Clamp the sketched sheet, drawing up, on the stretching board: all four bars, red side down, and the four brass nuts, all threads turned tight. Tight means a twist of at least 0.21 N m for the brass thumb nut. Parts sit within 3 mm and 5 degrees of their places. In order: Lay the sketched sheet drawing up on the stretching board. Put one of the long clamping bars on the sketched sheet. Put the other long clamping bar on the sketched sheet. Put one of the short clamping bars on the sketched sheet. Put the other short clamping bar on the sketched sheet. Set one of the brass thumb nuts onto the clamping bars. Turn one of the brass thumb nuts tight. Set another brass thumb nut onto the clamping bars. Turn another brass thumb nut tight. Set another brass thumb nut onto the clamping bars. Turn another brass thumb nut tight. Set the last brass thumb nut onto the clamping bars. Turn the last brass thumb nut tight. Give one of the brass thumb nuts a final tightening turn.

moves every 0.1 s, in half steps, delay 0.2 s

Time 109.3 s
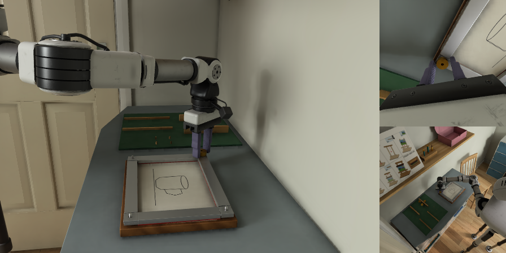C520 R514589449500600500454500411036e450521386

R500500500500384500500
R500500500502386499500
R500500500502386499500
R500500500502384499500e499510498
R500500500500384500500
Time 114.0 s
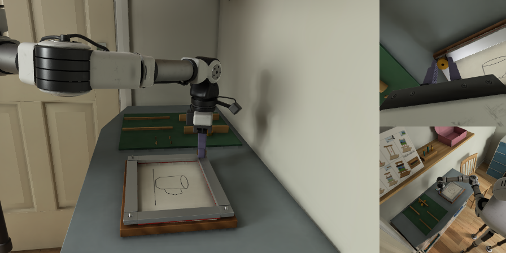C520 R515589449500600500492500400025e450521386

R500500500500522500500
hold
hold
R500500500500504500515
R500500500500502500500
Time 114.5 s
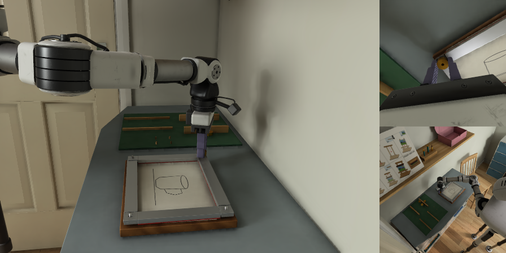C520 R515589449500600500481500402025e450521386

hold
hold
hold
hold
hold
hold
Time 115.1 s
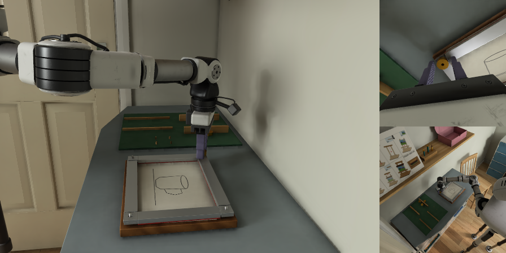C520 R515589449500600500480500402040e450521386

R500480506500496500500
R501462516500488500500
R503470541500468500500
R503488568500448500500
R506496591500432500500
R505498603500422500500
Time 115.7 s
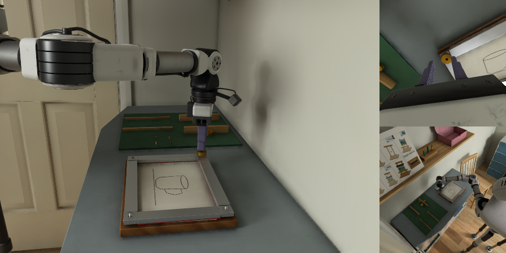C520 R515584455500600500497500400040e453519391

R505498610502418499500
R505498610502418499500
R505498608500418500500
R505498608500418500500
R505498608502418499500
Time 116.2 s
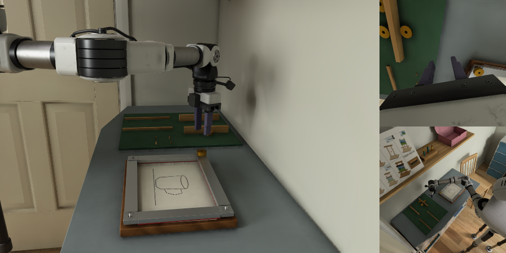C520 R516583484500600500565500424040e464519413

R504500606502418499500
R505504595502428499500
R504510578502440499500
R504520551502460499500
R503526529499476498500
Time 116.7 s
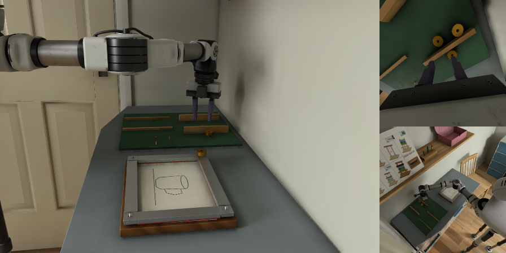C520 R517583512499600500599501487040e469521437

R502518512
hold
R498500501502500499500
hold
R500500500
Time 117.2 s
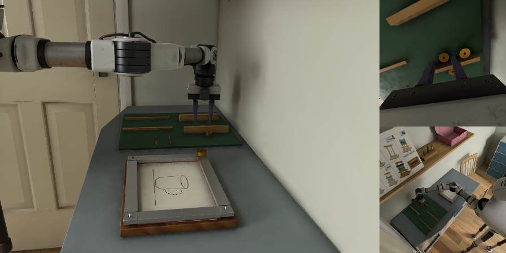C520 R518587517500600500600500502040e469523441

hold
hold
R504516501
R508532504497500499500
R506538505
R503532501
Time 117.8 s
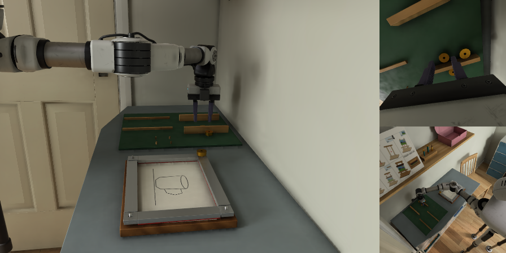C520 R518589517500600501600500502040e469525442

R501518497
hold
R500500500
R500500500500500500473
R500500500
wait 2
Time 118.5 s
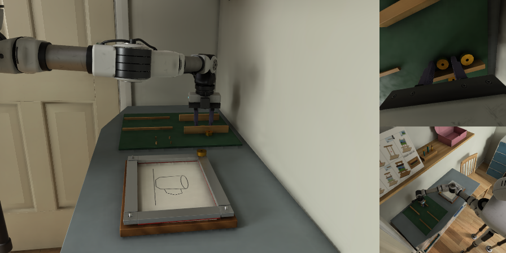C520 R519595518501600500600499502040e469527443

hold
hold
hold
hold
R500472500
R496444495500496500500
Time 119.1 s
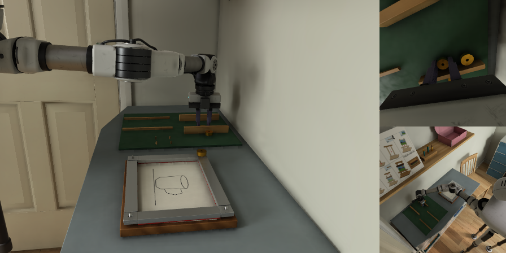C520 R519595518501600500600499503025e469527443

R485438478500480500500
R471452455500462500500
R455470432501440502500
R444486415501424502500
R439494406501418502500
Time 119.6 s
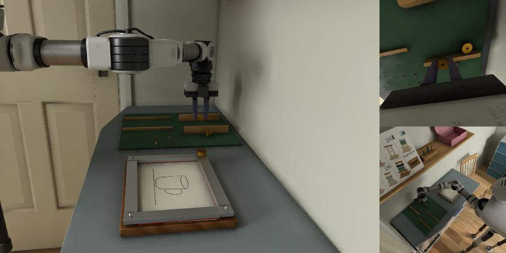C520 R513582509502600500595499530025e468519430

R437494407499418503500
R437494407499418503500
R437494407498416501500
R439494406500416500500
R437494407499416503500
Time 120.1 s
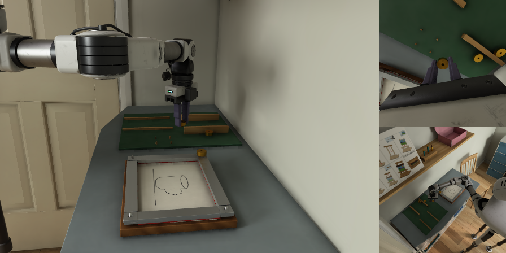C520 R496581484502600500548499588025e459517401

R437496407499416503500e439506412
R437496407499416503500
R437496407501416502500
R439494408500418500500
R447494418500426500500
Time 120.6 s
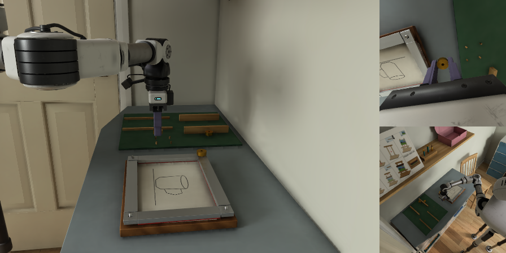C520 R479579458501600500472500596025e441517376

R455496430498438501500
R468498451499456503500
R481498473501474502500
R492500488500488500500
hold
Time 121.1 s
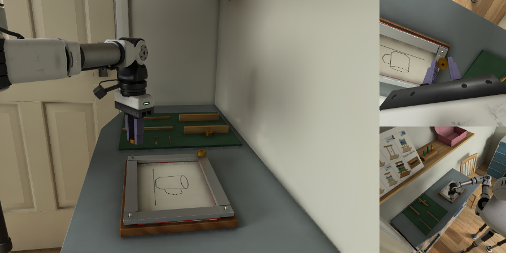C520 R469578442501600500429500571025e424517363

hold
hold
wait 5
R497520499e497516499
R493540498e497530499
R496542499e500526500
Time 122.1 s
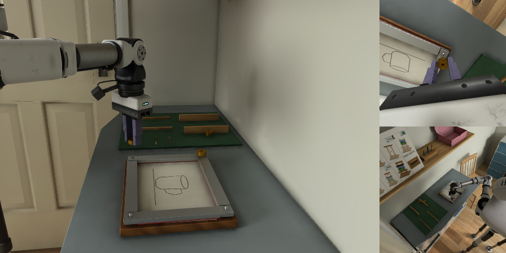C520 R468579442501600500428501569025e423518363

R498530501
R498522501
R500514500
hold
hold
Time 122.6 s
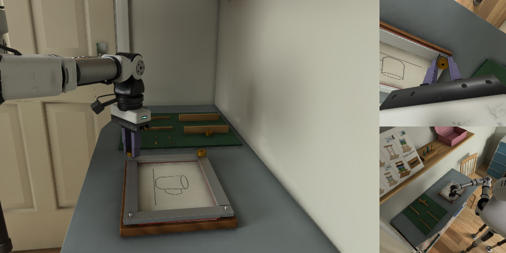C520 R467588442501600500428501569025e423522363

R500502500500548500500
R500502500500596500500
R500502500500614500500
R500502500500618500500e500512500
R500502500500618500500
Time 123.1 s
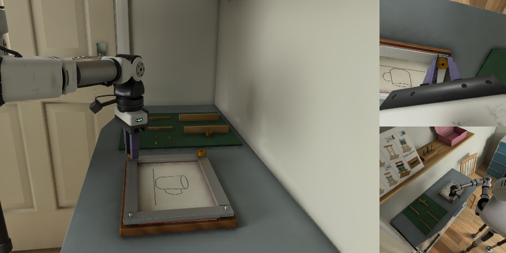C520 R467588442501600499466501594025e423523363

R502502499500618500500
R502502499500618500500e501516502
R502502499500618500500
R502502499500618500500
R502502499500616500500
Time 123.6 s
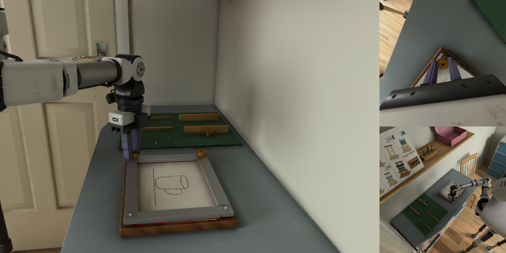C520 R467588442501600499568500573025e423526363

R502502499500616500500
R502502499500618500500
R502502499500618500500e497518499
R502502499500618500500
R501502497500618500500
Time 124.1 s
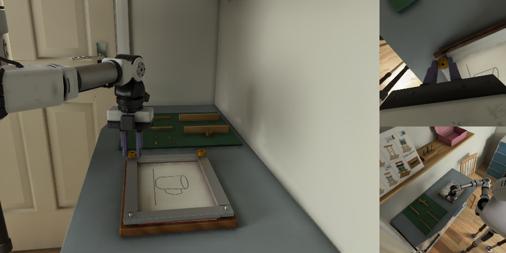C520 R468588442501600500596499472025e423529363

R501502497500616500500
R501502497500616500500e499518503
R502502499500618500500
R502502499500618500500
R499502498500616500500
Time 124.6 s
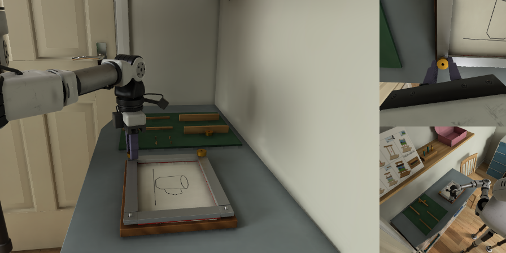C520 R468588442501600500520500402025e422532363

R499502498500616500500e496520499
R499502498500618500500
R500502500500618500500
R500502500501616502511
R500502500501616502500e496526501
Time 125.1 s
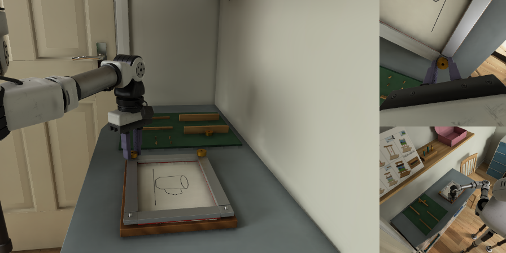C520 R468588441501600499422500438025e422536363

R500502500500602500500
R500502500500520500500
R500502500500430500500
R500500500500388500500
R500498500500380500500
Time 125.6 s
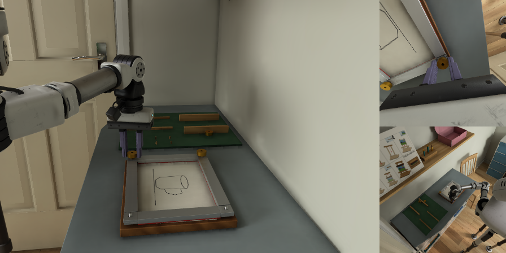C520 R468589441501600500400501493036e422538364

R500498500500380500500e502488499
R500498500500380500500
R500498500500380500500
R500500500500380500500
R500500500502380499500
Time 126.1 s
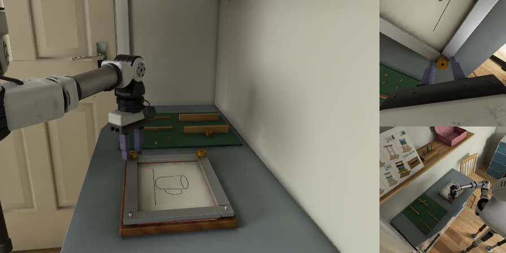C520 R468588441500600499463500407036e422533363

R500500500502380499500e497492499
R500500500500380500500
R500500500500380500500
R500500500500380500500
R500500500500380500500e503492501
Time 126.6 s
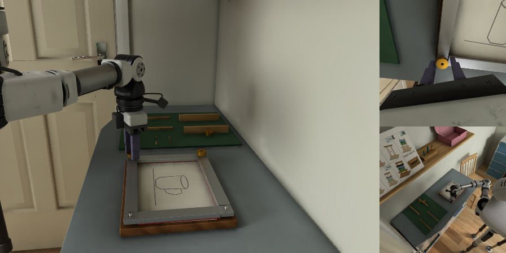C520 R468588441500600500568499426036e423529363

R500500500500380500500
R500500500502380499500
R500500500502380499500
R500500500500380500500e499494498
R500500500500380500500
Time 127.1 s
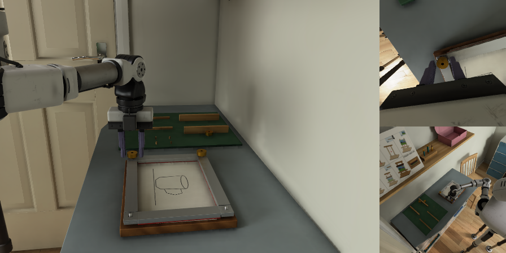C520 R468588441501600500596499529036e423526363

R500500500500380500481
R500500500500380500500
R500500500500388500500e499492498
R500500500500430500500
hold
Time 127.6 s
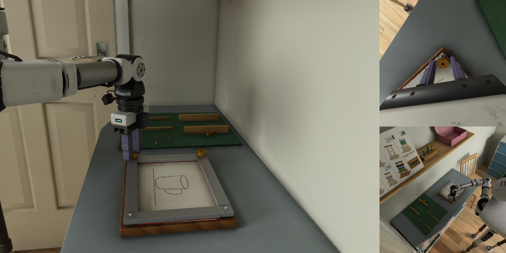C520 R468588442500600500516500599036e423524363

hold
R500500500500500500500
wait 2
R499500498500546500500
R499500498500592500500e498512501
R502500499500608500500
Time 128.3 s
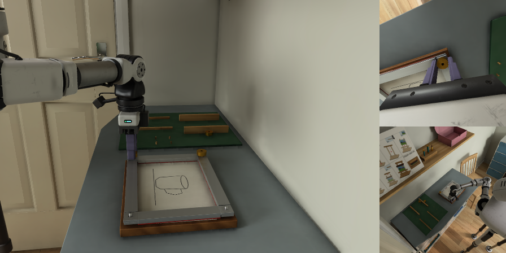C520 R468588442500600500499500600026e423524363

R502500499500610500500
R502500499498610501500
R501500497498610501500e500512500
R501500497500610500500
R501500497500610500500
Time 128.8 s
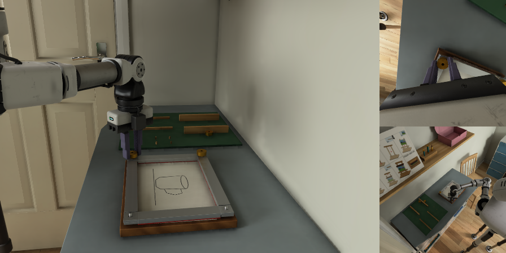C520 R467588442501600500584500554025e423527363

R501500497498610501500
R501500497498612501500
R501500497500612500500e497512499
R499500498500610500500
R499500498500610500500
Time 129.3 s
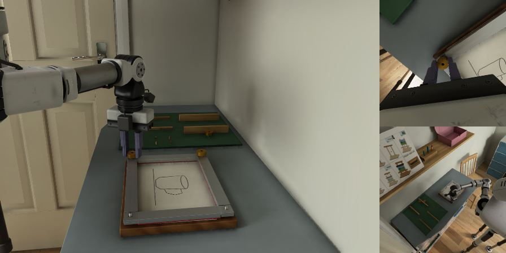C520 R468588442501600500589499455025e422529363

R499500498501610502500e498514501
R499500498501610502500
R499500498500610500500
R500500500500610500500e498520501
R500500500501610502500
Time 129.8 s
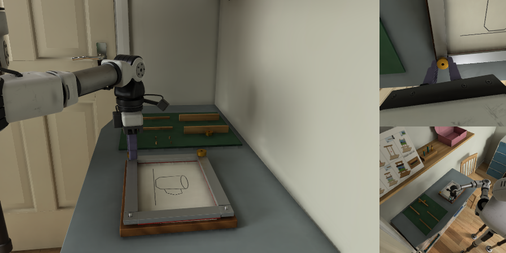C520 R468588442501600500507500400025e422532363

R500500500501610502500
R500500500500610500500
R500500500500610500500
R500500500500610500511e499520503
R500500500500610500500
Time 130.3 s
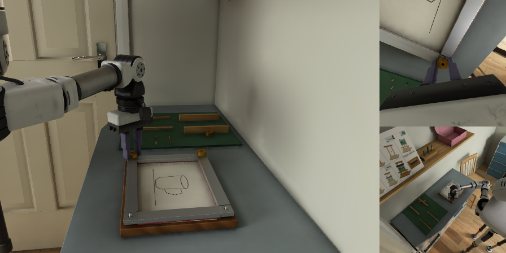C520 R468589441501600499418500442025e422536363

R500500500500594500500
R500500500500516500500
R500500500500430500500
R500500500500388500500e502486499
R500500500500380500500
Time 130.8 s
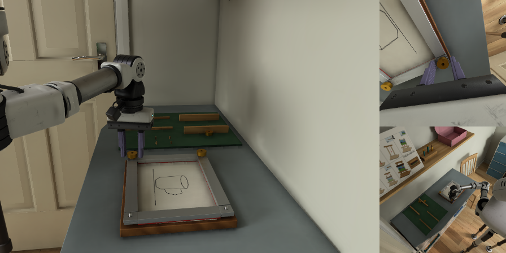C520 R468589441501600499400501494036e422538364

R500500500500380500500
R500500500500380500500
R500500500500380500500e499488496
R500500500500380500500
R500500500500380500500
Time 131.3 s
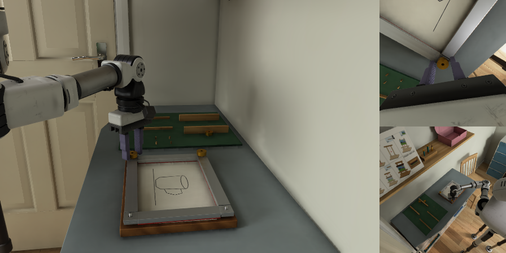C520 R468589441501600499462500408036e422533363

R500500500500380500500
R500500500500380500500e499490498
R500500500500380500500
R500500500500380500500
R500500500500380500500e499488498
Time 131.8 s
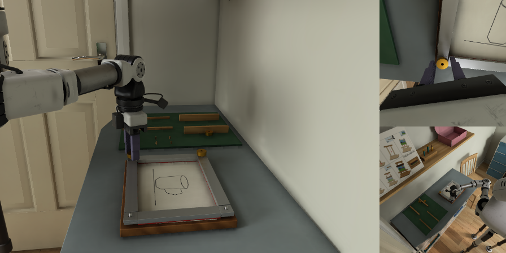C520 R468589441501600499567499426036e423529363

R500500500500380500500
R500500500500380500500
R500500500500380500500e500496500
R500500500500380500500
R500500500500380500500
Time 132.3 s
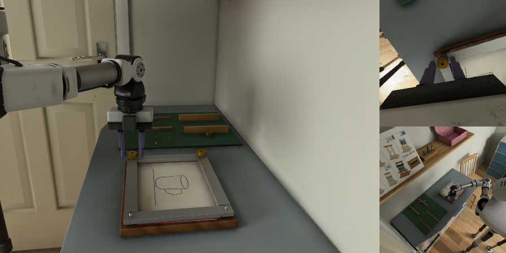C520 R468589441501600499596499528036e423526363

R500500500500380500500
R500500500500380500500e500494500
R500500500500380500481
R500500500500380500500
R500500500500388500500
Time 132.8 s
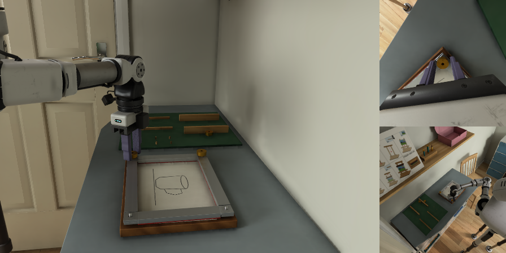C520 R468589441501600500516500599036e423524363

R500500500500430500500
hold
R500500500500496500500
hold
hold
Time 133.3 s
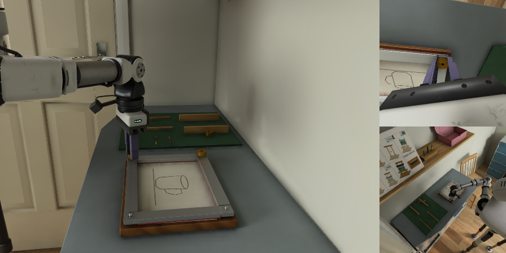C520 R468589442501600500453500588025e423522363

hold
R499500498500546500500e500510500
R499500498500592500500
R500500500500610500500
R500500500500610500500
R500500500501610502500e500510500
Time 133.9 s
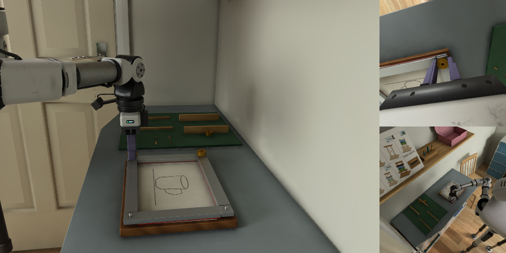C520 R468589442501600500505500600025e423524363

R500500500501612502500
R500500500500612500500e501514502
R500500500500610500500
R500500500500610500500
R500500500500612500500
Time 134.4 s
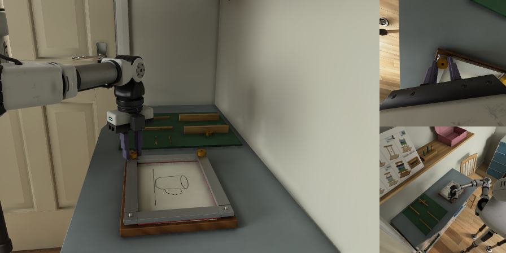C520 R468589442501600500588499547025e423526363

R500500500500612500500e501512502
R500500500500610500500
R500500500501610502500
R500500500501610502500e497516499
R502500499500612500500
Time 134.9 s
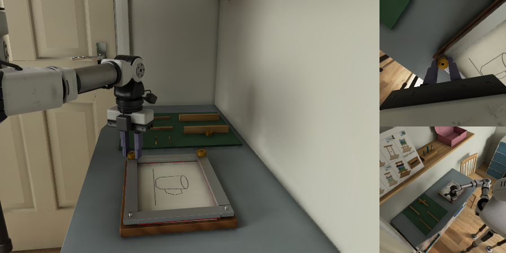C520 R468589442501600500585499447025e423529363

R502500499500612500500
R500500500500610500500
R502500499500610500500e497518499
R502500499500612500500
R502500499500612500500
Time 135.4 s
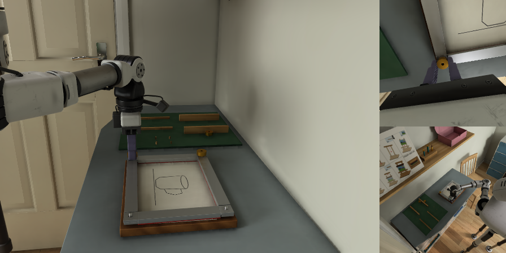C520 R467589442501600499498499400025e422533363

R502500499500610500500
R502500499500610500500e499520503
R502500499502612499500
R502500499502612499511
R502500499500610500500
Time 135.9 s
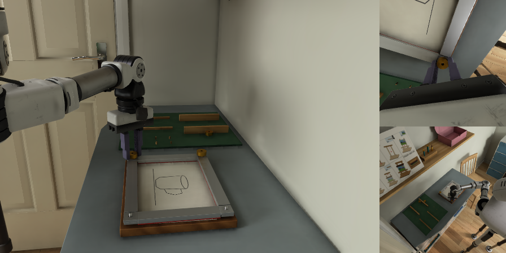C520 R467589442501600499413500451025e422537364

R502500499500594500500
R502500499500516500500
R502500499500430500500e499494496
R500500500500388500500
R498500501500380500500
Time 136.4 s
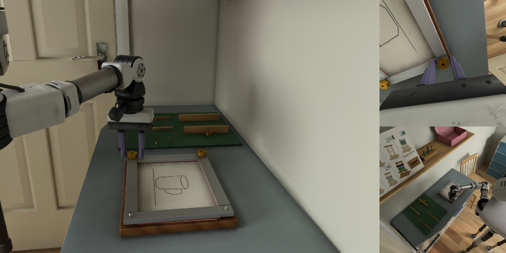C520 R468589441500600499401500483036e422538364

R498500501500380500500
R500500500502380499500
R500500500500380500500e499488496
R500500500500380500500
R500500500500380500500
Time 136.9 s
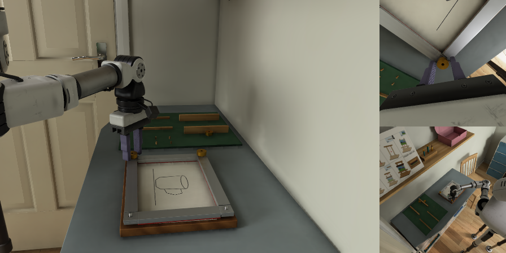C520 R468589441501600499472500404036e422533363

R500500500500380500500
R500500500500380500500e499494498
R500500500500380500500
R500500500500380500500
R500500500500380500500
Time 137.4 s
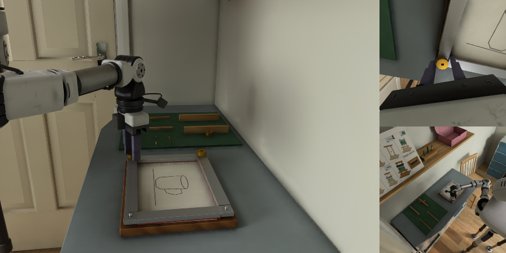C520 R468589441501600499575499433036e423530363

R500500500500380500500
R500500500500380500500e500496500
R500500500500380500500
R500500500500380500500
R499500498500380500500
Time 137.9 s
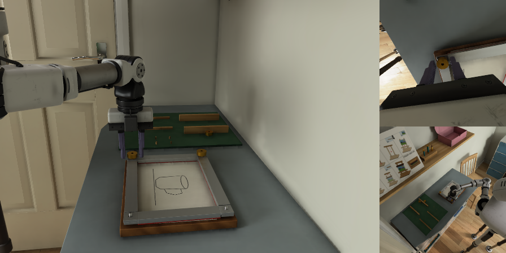C520 R468589442501600499592499539036e423527363

R500500500501380502481
R500500500501380502500e499494498
R500500500500388500500
R500500500500430500500
hold
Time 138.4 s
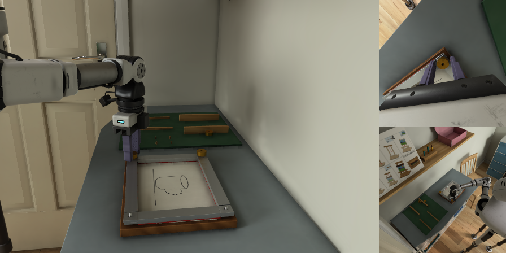C520 R468589441501600500507500600027e423524363

R500500500500496500500
hold
hold
hold
R500500500500546500500
R500500500500592500500e497508497
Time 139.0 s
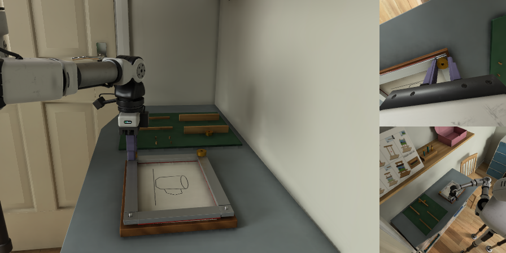C520 R468589442500600500496500600025e423523363

R500500500500610500500
R500500500500610500500e497516499
R500500500500610500500
R500500500500610500500
R500500500500610500500
